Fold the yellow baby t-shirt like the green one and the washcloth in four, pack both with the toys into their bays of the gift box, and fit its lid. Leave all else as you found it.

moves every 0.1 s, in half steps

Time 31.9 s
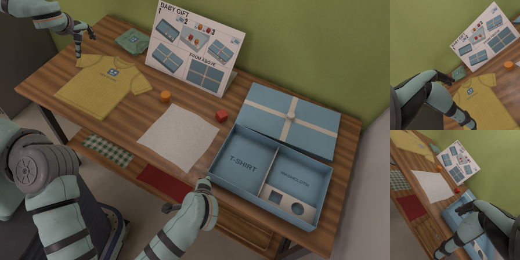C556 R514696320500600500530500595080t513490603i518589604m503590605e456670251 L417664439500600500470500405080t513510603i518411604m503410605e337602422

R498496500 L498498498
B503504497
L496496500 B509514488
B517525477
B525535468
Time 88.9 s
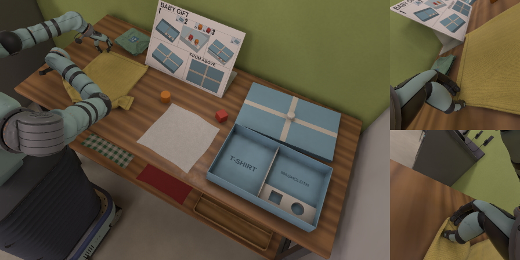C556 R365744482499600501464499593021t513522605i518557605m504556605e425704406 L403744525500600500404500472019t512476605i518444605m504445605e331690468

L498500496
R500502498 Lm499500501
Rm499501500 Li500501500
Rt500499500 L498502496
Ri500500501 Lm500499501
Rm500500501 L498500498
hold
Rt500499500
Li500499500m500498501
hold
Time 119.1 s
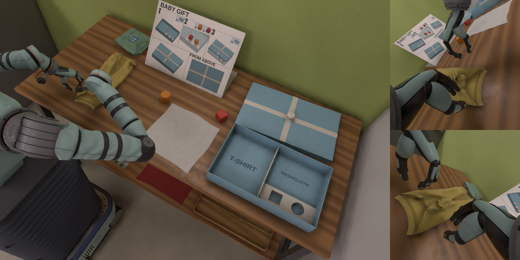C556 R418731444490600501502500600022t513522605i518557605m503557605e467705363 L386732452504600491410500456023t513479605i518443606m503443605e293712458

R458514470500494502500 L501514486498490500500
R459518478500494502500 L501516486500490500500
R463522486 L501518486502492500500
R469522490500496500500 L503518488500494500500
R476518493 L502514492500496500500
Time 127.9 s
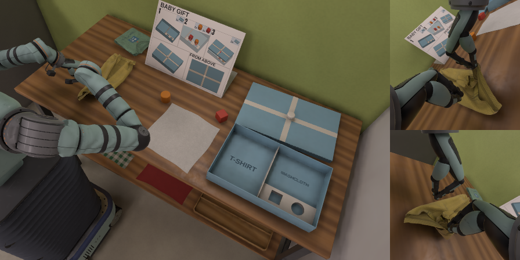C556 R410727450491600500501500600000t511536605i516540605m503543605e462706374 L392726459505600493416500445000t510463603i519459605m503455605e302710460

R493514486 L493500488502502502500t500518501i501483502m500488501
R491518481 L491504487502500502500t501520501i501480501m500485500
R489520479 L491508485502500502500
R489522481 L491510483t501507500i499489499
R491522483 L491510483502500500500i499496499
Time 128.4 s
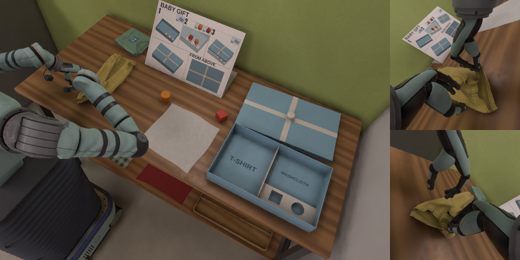C556 R408733445491600500501500600000t511536605i516540605m503543605e460709370 L390729456503600495416500446031t511482604i519438607m503440605e301712459

R491522483 L491512485502500500500i499499499m501499500
R491522483500500502500 L493514486502500502500i499501499
R493522486 L493518484502498502500t501499500i499501499
R493522486 L495522484
R493520486 L495524484502496500500
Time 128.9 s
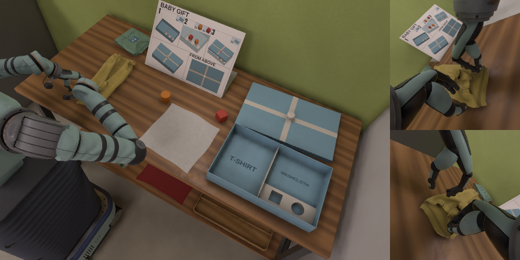C556 R406740441491600500501500600000t511536605i516540605m503543605e459713365 L388734452502600496417500444030t512482604i518440605m504439605e299715456

R495516488 L497520486502496502500
R496510494 L499512490
R498504496 L498504494500498500500
hold
hold
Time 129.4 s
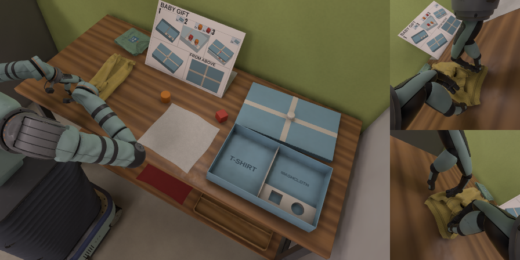C556 R406742440491600500501500600000t511536605i516540605m503543605e458715363 L388737450502600497418500443030t512482604i518440605m504439605e299717453

L500500498
L500504498
L502508500502498500500
L502510502
L502512500500498500500
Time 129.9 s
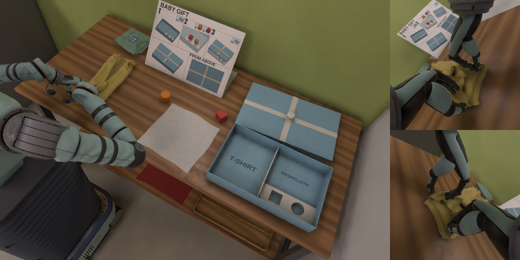C556 R406742440491600500501500600000t511536605i516540605m503543605e458715363 L389740450502600498419500442030t512482604i518440605m504439605e299718453

L504512500
L504510498500498500500
L502510500500496500500
L502508500
L502504498
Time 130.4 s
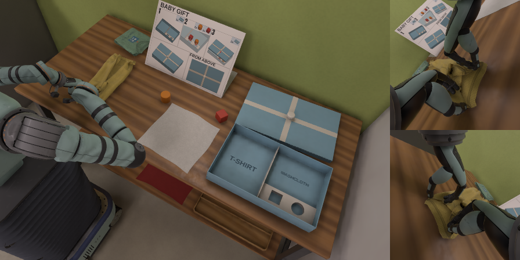C556 R406742440491600500501500600000t511536605i516540605m503543605e458715363 L390743451502600497420500440030t512482604i518440605m504439605e299719451

hold
L500500498
hold
hold
Li500499500
Lm499500500
L498500500
L498502500
Lm500499501
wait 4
Li500498501
L498502498
hold
hold
L500502500500500500500t500498501i500503500m500502501
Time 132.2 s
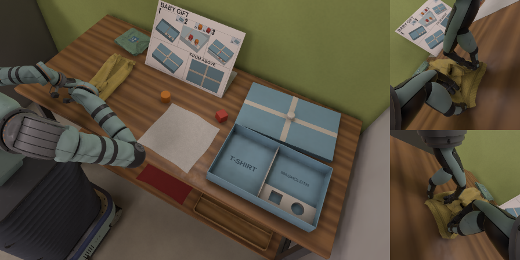C556 R405742440491600500501500600000t511536605i516540605m503543605e458715363 L390743451502600498420500440029t512482604i518440606m503440605e299719451

Lt500496500i500506499m500505500
Lt500496500i500506500m500505500
Lt500495500i500506500m500505500
Lt500496500i500505500m500505500
L496504498t500496500i500506500m500505500
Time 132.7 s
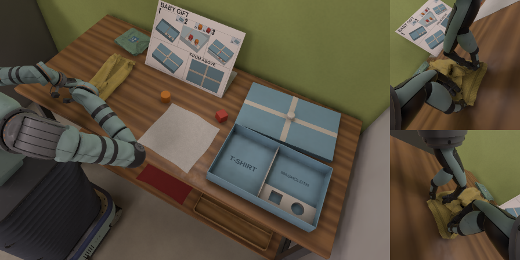C556 R406742440491600500501500600000t511536605i516540605m503543605e458715363 L390743451502600498420501440018t513477605i518446606m503446605e299719451

Lt500496500i500506500m500505500
Lt500495500i500506500m500505500
Lt500495500i500507499m500505500
L498502498t500495500i500507499m500505500
Lt500494500i500507499m500505500
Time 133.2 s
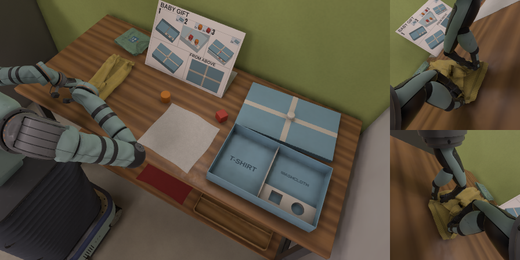C556 R406742440491600500501500600000t511536605i516540605m503543605e458715363 L390743451502600498420501440006t513472605i518454606m503452605e299719451

Lt499494499i500506499m500505500
Lt499493499i500506499m500505500
L498504498t499492499i500505498m500505500
Lt500495498i499502499m500501499
Lt500489497i499506498m501503499
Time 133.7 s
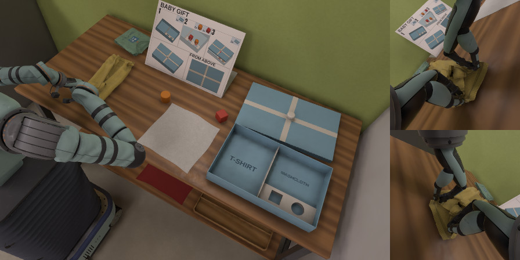C556 R406742440491600500501500600000t511536605i516540605m503543605e458715363 L390743451502600498420501440001t513470605i518457606m503456605e299719451

L496504498t501484494i498510496m501505497
L496502498t501482494i499511496m501506498
L498502498
hold
Lt501482494i497511496m500505498
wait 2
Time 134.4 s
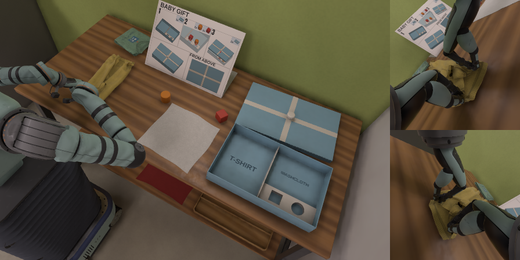C556 R406742440491600500501500600000t511536605i516540605m503543605e458715363 L390743451502600498420500440000t512469605i517457606m503458605e299719451

Li499512495
hold
R500494502 L498500500
R500490502 L498494500498500500500t501481493m500505497
R502482504502500498500 L500482502i494509496m500505498
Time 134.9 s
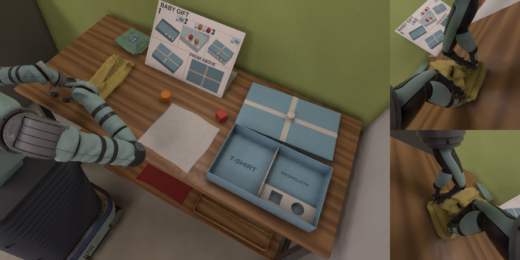C556 R406741441491600500501500600000t511536605i516540605m503543605e458714363 L390743451502600497420500440000t512468605i522460605m503459605e299719451

R504474506 L500472504498500498500
R504472508 L502468506498502498500
R505472510 L502466508i500512495
R505470512 L501468510498502500500
R505470512 L503470512
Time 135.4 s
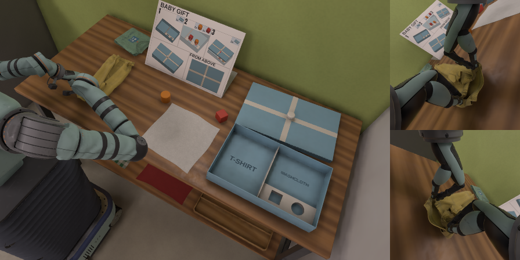C556 R407734444491600501501500600000t511536605i516540605m503543605e460711368 L391734453503600495419500441000t509468605i514458605m503459605e301716454

R507472514 L505470514498500498500
R507472516 L507472514
R507472516 L507472516500502500500
R509472519 L507474518500502500500
R507476516 L507478518
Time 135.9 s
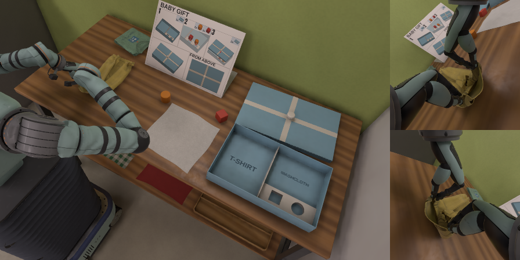C556 R410727449491600500501500600000t511536605i516540605m503543605e461707373 L393728458504600494419500442000t510468605i514458605m503459605e304712459

R505482512 L503484514
R502488506 L502490508
L500494502
hold
hold
R500498500
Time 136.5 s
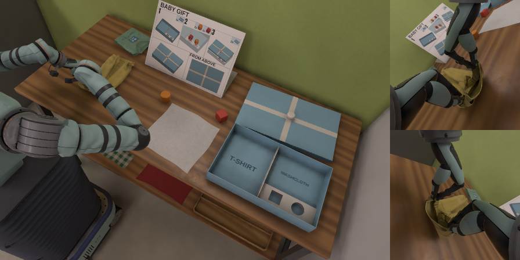C556 R411725450491600501501500600000t511536605i516540605m503543605e462705375 L393726460504600494419500442000t510468605i514458605m503459605e305711460

R502494502 L500494500
R502490504 L502488504
R504486508 L504484508500502500500
R503482510 L503482510
R505480514 L505478514
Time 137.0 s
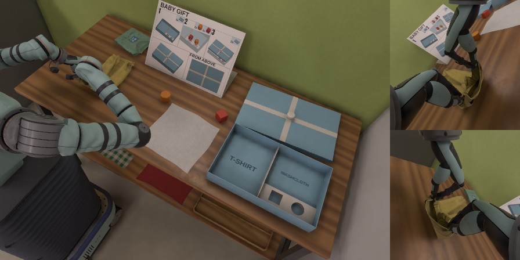C556 R412723453491600501501500600000t511536605i516540605m503543605e462704377 L394723463504600494418500443000t510468605i514458605m503459605e306709461

R509478517 L507476518
R511476521 L509474523
R511474525 L511474525500502500500
R512474529498500500500 L511474527
R514476529 L510474529500502498500
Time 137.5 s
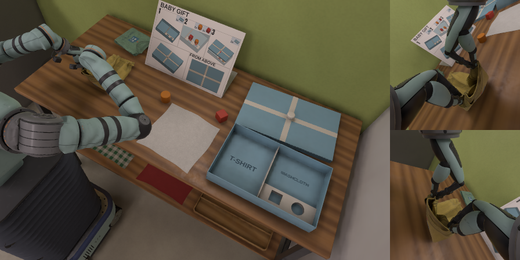C556 R415717460491600499501501600000t511536605i516540605m503543605e463699382 L397717470504600494417499443000t510468605i514458605m503459605e309704465

R514478531 L512476531
R514480531 L512480531500502500500
R514480533 L512480533502502500500
R514480535 L514482533
R516484535 L514484533
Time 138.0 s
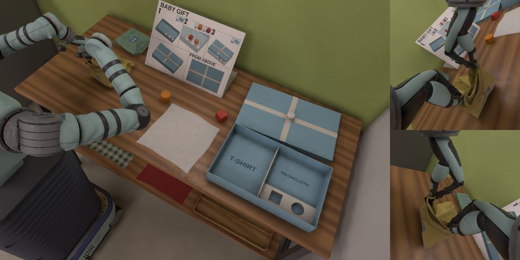C556 R420712470491600499501501600000t511536605i516540605m503543605e462694388 L402712479504600494417500445000t510468605i514458605m503459605e312699468

R516490533 L512488535500502500500
R514496533 L512496535
R514502533 L514502531
R516508531 L514508531
R516514531 L512514531
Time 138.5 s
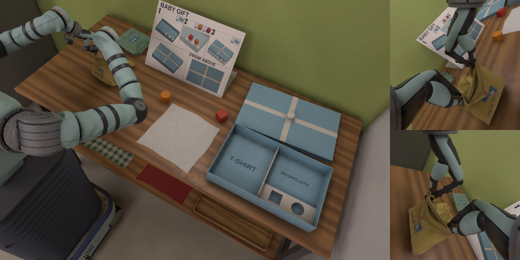C556 R424713480491600499501501600000t511536605i516540605m503543605e459692393 L406713489503600493416499446000t510468605i514458605m503459605e316696469

R512518531 L512520531
R514522531 L512522531
R514524531 L512524529
R512524529 L513524527
R513522527 L513522527
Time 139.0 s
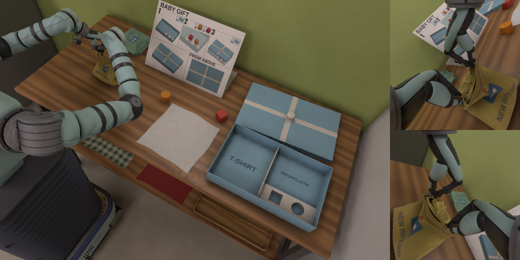C556 R428721489491600499501501600000t511536605i516540605m503543605e455693397 L410721498503600493416499446000t510468605i514458605m503459605e320697468

R513520527 L513520527
R513522527 L513522527
R513524527 L511522527
R513522525 L511522525
R513522523 L511522523
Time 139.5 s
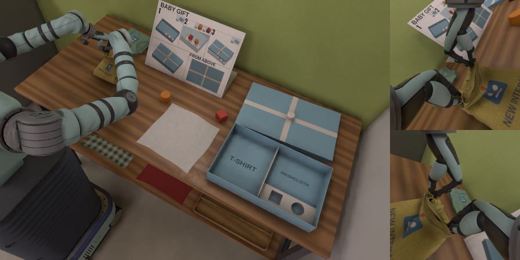C556 R432727496491600499501501600000t511536605i516540605m503543605e450692401 L413727505503600493416499446000t510468605i514458605m503459605e325696467

R509520521 L509520521
R507518516 L507516516
R505514514 L505514512
R505510510 L503512510
R504508506 L504508508
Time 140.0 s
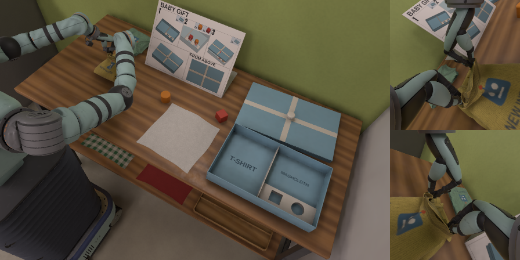C556 R434733502491600499501501600000t511536605i516540605m503543605e445691405 L415733510503600493416499446000t510468605i514458605m503459605e329695466

R502504504 L502504504
R502500502 L500500500
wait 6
R498496496
hold
R500496496
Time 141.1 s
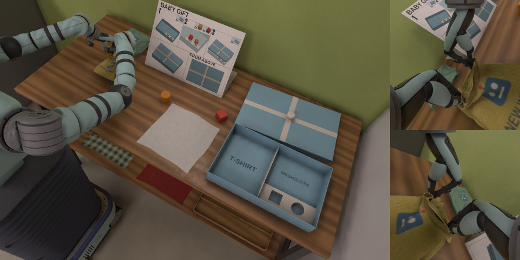C556 R435734503491600499501501600000t511536605i516540605m503543605e444691406 L416734511503600494416500446000t510468605i514458605m503459605e330695466

hold
hold
R500498498 L500500500
R500502500 L500502502
R502504502502500500500 L500502504
R504504502 L502504506
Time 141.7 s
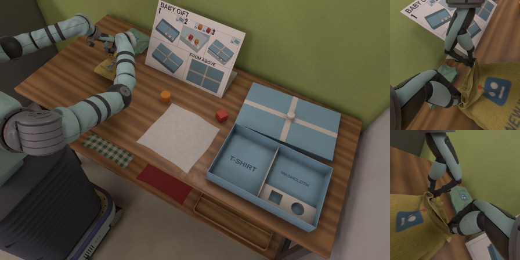C556 R435735503491600500501500600000t511536605i516540605m503543605e444691406 L416735512503600494416499446000t510468605i514458605m503459605e331694466

R504504500 L502506506502498498500
R502504500 L502504504
R502504502 L500504502
R502502500 L500502502
R500500498
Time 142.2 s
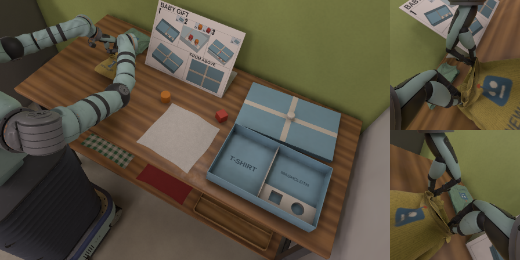C556 R436737504491600500501500600000t511536605i516540605m503543605e443690407 L417737514504600494417500445000t510468605i514458605m503459605e332694465

hold
hold
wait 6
R500496500t504519492i500489495m501493497 L498496500t504483494i502511496m501504498
R502496502t503509496i500497498m501499498 L500496502t504491496i503504498m501498499
R504494504t502495499i501509501m500507499 L502496506500502500500t503502499i502492500m501490500
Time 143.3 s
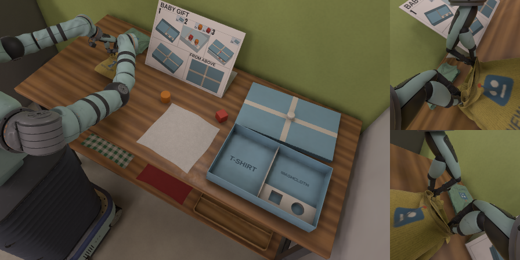C556 R437737505491600500501500600000t511536605i516540605m503544606e442690408 L417737515504600495417501445000t511468605i517459605m503459605e333693465

R506494506t502488500i501514501m500511500 L502496508t502507499i500487500m501488500
R506492506t502487500i501514501m500510500 L500494508t502509500i500486500m500487501
R508488504i501508500 L500488508m500493500
R508484500502502498500t500496500m500502500 L500484508t500503500i500497500
R506482498 L498482506
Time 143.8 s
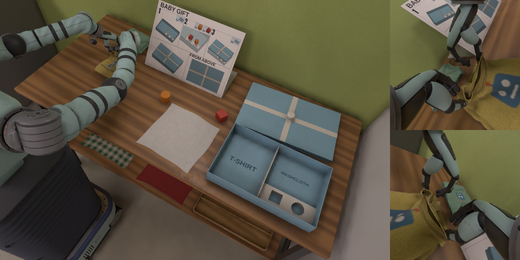C556 R439735507491600501502500600018t513524604i518554605m503555605e440687410 L417736518504600494416500446019t513476604i518444605m504445605e336690466

R504482496 L496480502
R502482494 L494480500i500501500
R502480494 L492482498500498500500
R502480494500502500500 L492482498
R500480492 L494480498500498500500
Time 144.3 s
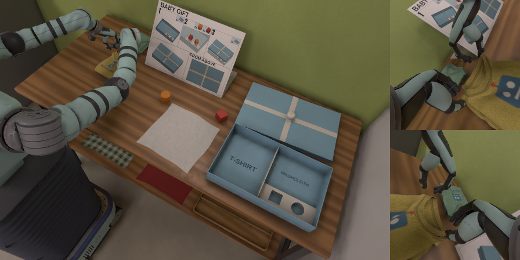C556 R441731507492600501503499600018t513523604i518554605m503555605e442686410 L416731519504600494417500445018t513476604i518445605m504445605e334689467

R501480490500502500500 L496480498500498500500
R503482490500504500500 L494482498500498500500
R500484492 L494482498500496500500
R498486494 L496486498
R498488494 L496490498
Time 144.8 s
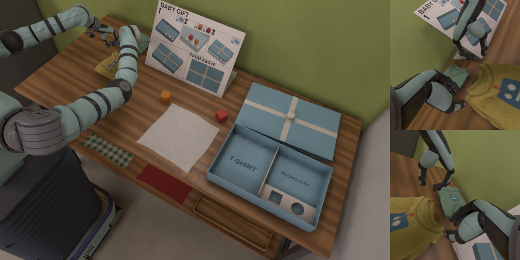C556 R441727506492600501505499600018t513523604i518554605m503555605e445686408 L415728519504600494418500443018t513476604i518445605m504445605e333689468

R498492494500502500500 L496492496
hold
hold
hold
R500496494 L498496496
R501492482500506498500 L489492489502494502500
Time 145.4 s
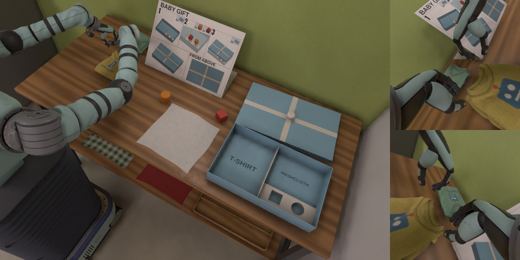C556 R441727505492600501506499600018t513523604i518554605m503555605e445686408 L415727519504600494418500443018t513476604i518445605m504445605e332689468

R504486468498512496500 L477486481504488504500
R507482450498520492500 L466482472506484504500
R506482436498526492500 L458480466506480504500
R504484430496528494500 L456482461504478504500
R500488430496528496500 L458488462502480504500
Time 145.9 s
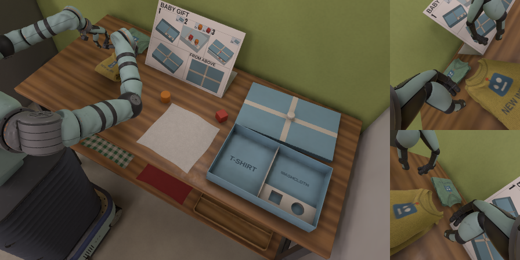C556 R443723491498600501525500597018t513523604i518554605m503555605e455692397 L406723511501600500429501430018t513476604i518445605m504445605e321695468

R496496432498528498500 L462496462500480502500
R494500434498526500500 L464500462500480502500
R490504433498526500500 L464504460500482502500
R488506433498526500500 L466506462498484502500
R487506445498520500500 L474508468498488502500
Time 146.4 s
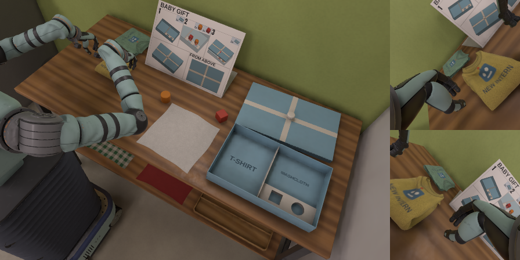C556 R441724473500600501549499587018t513523604i518554605m503555605e459700386 L396724501500600500442500419018t513476604i518445605m504445605e313702466

R490506461498514500500 L481508477500492502500
R493504480 L491502487
R496500494498502500500
hold
hold
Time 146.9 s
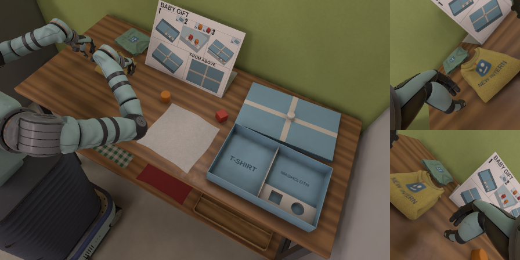C556 R440726468500600500555500584018t513523604i518554605m503555605e459702383 L394725498500600500445500416018t513476604i518445605m504445605e311704465

hold
B500495500
B499487500
L502498496500500500500 B499478500
L506496492 B499470500
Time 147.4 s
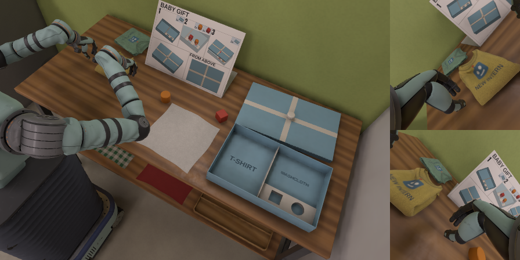C556 R444725466500600500555500584018t513523604i518554605m503555605e464702380 L398725496500600500445500417018t513476604i518445605m504445605e316704462

B498462500
B498454500
B498447500
B497442500
B496438500
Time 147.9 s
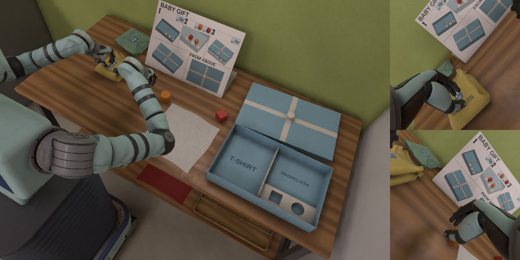C556 R467725452500600500555500584018t513523604i518554605m503555605e486702367 L421725482500600500445500417018t513476604i518445605m504445605e339704448

B497435500
R500496496 B497433500
B496432500
B496433500
B497435500
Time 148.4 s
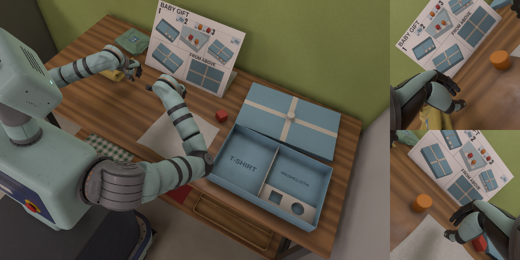C556 R499726432500600500555500584018t513523604i518554605m503555605e518702347 L453725462500600500445500416018t513476604i518445605m504445605e370704428

B497438499
B497442499
B498448500
B498454500
B498461500
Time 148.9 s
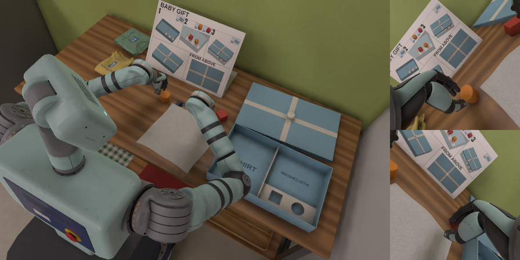C556 R526726415500600500555500584018t513523604i518554605m503555605e544702331 L480725446499600500445500417018t513476604i518445605m504445605e397704412

B499470500
B499479500
B499487500
hold
hold
